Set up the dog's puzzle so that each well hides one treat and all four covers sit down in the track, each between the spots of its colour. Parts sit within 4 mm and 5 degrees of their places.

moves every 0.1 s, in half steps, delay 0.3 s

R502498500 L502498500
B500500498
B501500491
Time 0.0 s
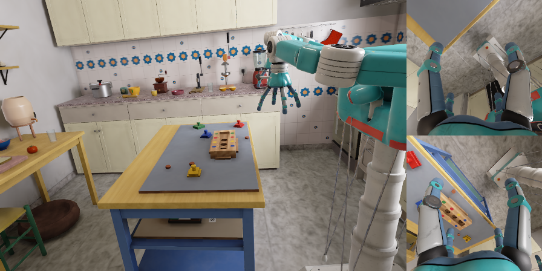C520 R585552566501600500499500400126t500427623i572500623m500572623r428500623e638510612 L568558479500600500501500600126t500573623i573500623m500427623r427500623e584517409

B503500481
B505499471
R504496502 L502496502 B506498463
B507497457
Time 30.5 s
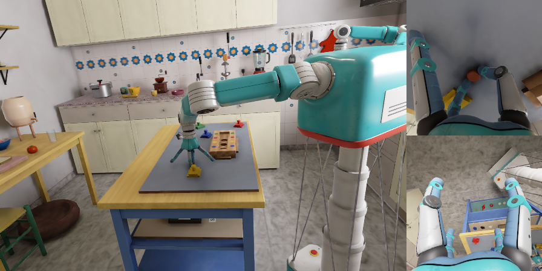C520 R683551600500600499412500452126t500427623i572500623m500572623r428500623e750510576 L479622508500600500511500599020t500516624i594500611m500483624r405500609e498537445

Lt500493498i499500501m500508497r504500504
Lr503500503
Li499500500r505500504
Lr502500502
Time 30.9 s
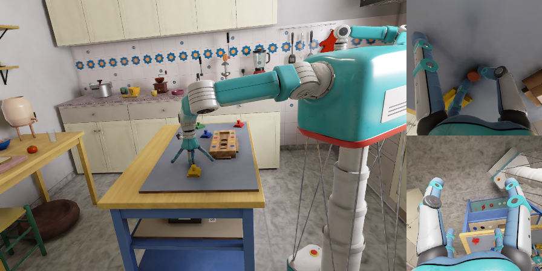C520 R683551600500600499412500452126t500427623i572500623m500572623r428500623e750510576 L479622508500600500511500599020t500517623i592500613m500484622r408500612e498537445

L500494500
L502476500i496500503
L506458505
L526446524
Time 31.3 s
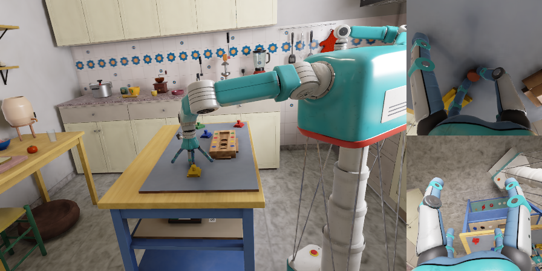C520 R683551600500600499412500452126t500427623i572500623m500572623r428500623e750510576 L479622508500600500511500599018t500515624i590500613m500484623r410500614e498537445

L548442546
L564452563
L572468572
L575478576
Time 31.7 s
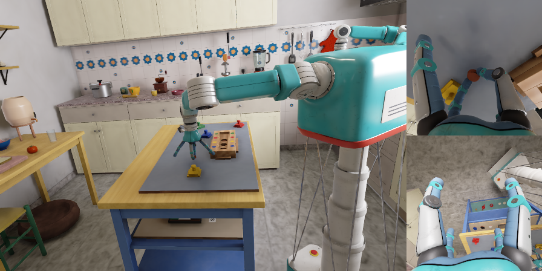C520 R683551600500600499412500452126t500427623i572500623m500572623r428500623e750510576 L484612513500600500511500599017t500515623i587500616m500484623r410500614e498533446

L577482576500502498500
L577484574
L575488574
L568502566
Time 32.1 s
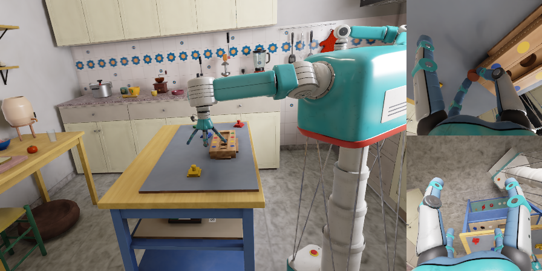C520 R683551600500600499412500452126t500427623i572500623m500572623r428500623e750510576 L501606530501600500511500599017t500515623i586500616m500484623r410500614e498536459

L557516555
L539516537
L522512520
L509508507
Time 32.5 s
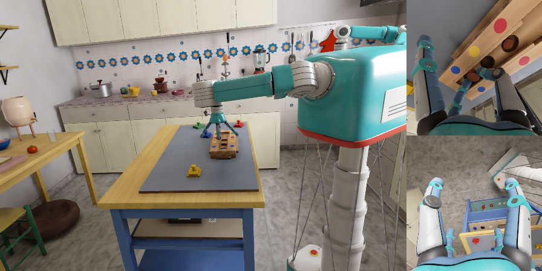C520 R683552600500600499412500452126t500427623i572500623m500572623r428500623e750510576 L516607544501600500512500599017t500515623i586500616m500484623r410500614e501540474

L502506500
hold
hold
hold
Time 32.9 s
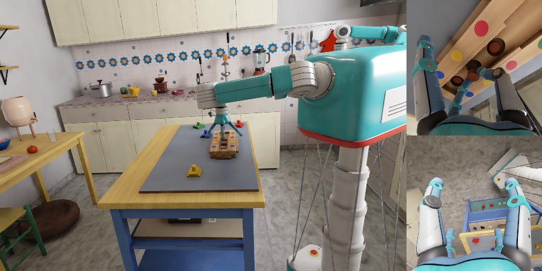C520 R683551600500600499412500452126t500427623i572500623m500572623r428500623e750510576 L518610547501600500511500599017t500515623i586500616m500484623r410500614e503542477

L502512498500500502500
L502526496
L500528496e502508504
L500522498t500497499m500505498
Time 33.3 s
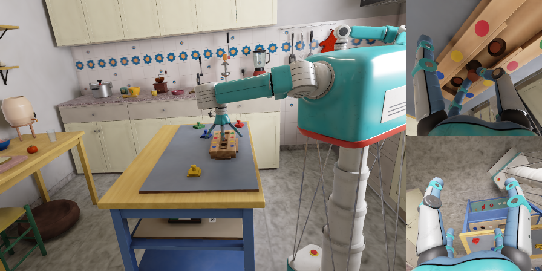C520 R683551600500600499412500452126t500427623i572500623m500572623r428500623e750510576 L518611547500600500511500599017t500515623i586500616m500484623r410500614e503543477

L502512500t500499499m500502499
Lt500501500m500499500
Lt500502500m500498500
Lt500503500m500496500
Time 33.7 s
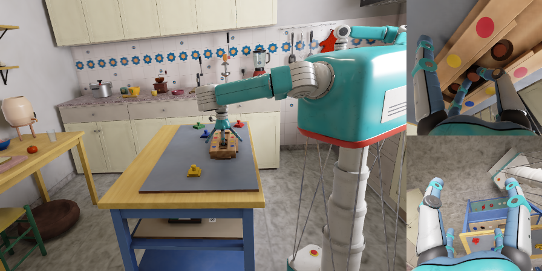C520 R683552600500600499412500452126t500427623i572500623m500572623r428500623e750510576 L518616547500600500511500599018t500515624i586500616m500484623r410500614e503545478

Lt500504500m500495500
Lt500507499i505500497m500493500r497500498
Li507500495m500492500r495500496
Lt500507500i508500494
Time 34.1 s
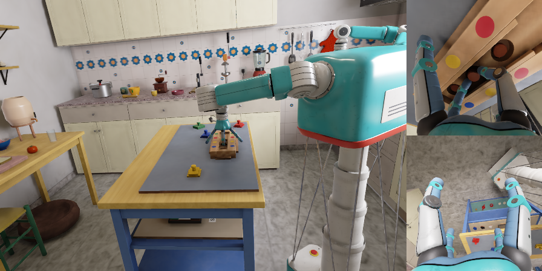C520 R683551600500600499412500452126t500427623i572500623m500572623r428500623e750510576 L518616547500600500511500599022t500518623i586500616m500482623r410500614e503545478

Lt500502500i506500495m500498500
Lt500501500i504500496r497500497
Lt500496499i501500499m500506498r499500499
Li499500501r501500501
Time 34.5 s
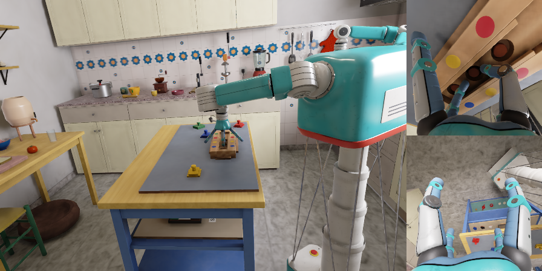C520 R683551600500600499412500452126t500427623i572500623m500572623r428500623e750510576 L518616547500600500511500599036t500524623i594500610m500475623r406500610e503545478

Li499500501r502500501
Li499500501m500502500r502500502
L500494500t500503501i503500497m500496502r497500497
L500486500
L502474498
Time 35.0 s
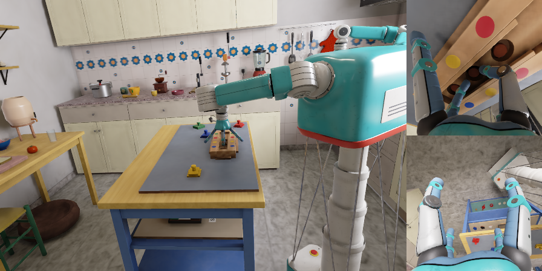C520 R683551600500600499412500452126t500427623i572500623m500572623r428500623e750510576 L518616547500600500511500599027t500520622i593500612m500481621r408500612e503545478

L502458498i502500498
L502450498
L500456500t500501500i502500498m500499500
L500466500i504500496
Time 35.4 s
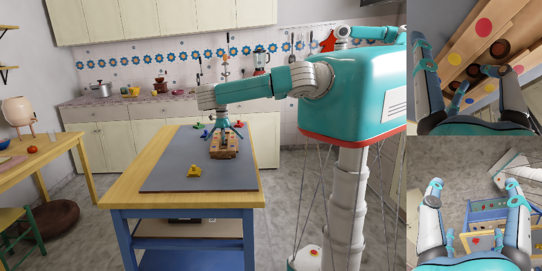C520 R683551600500600499412500452126t500427623i572500623m500572623r428500623e750510576 L519611547500600500512500599033t500523623i592500612m500477623r405500609e503542477

hold
L500492498
hold
hold
